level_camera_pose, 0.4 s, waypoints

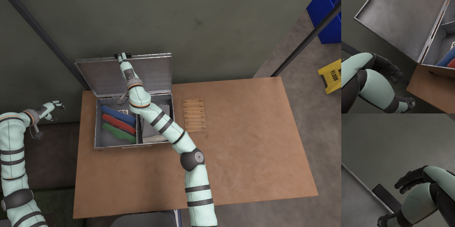R -187 682 471, -27 58 77, -19 -82 54, 54, tips 13 6 105, 18 72 105, 3 73 105. L -491 817 301, 6 99 13, -42 14 -90, 38, tips 13 -14 104, 18 -65 105, 3 -64 105. Base. Camera 1891, 0 94 35, 100 0 0
R453670368473558577481418554054t500500500i500500500m500500500 L377704325506599513458514410038t500500500i500500500m500500500 B500500500

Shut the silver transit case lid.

R452671374475558577482419555055t500499500i500501500 Li500499500m500500501
